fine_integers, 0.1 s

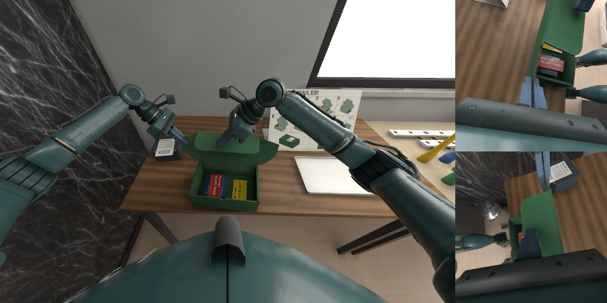R 474 23 242, 3 60 -80, 100 -6 0, 0. L 539 163 190, -4 -60 -80, -100 6 0, 2. Base. Head 0 45. Camera 110 0 564, 71 0 -71, 0 -100 0
47368,2293,24150,-19047,-17992,-6401,0,53853,16285,19023,17845,-19022,5968,247,0,0,0,-4,7871

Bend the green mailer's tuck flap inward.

47641,-775,27481,-19074,-17990,-6376,381,53865,16293,19019,17828,-18998,5920,361,7,-1,0,14,7862
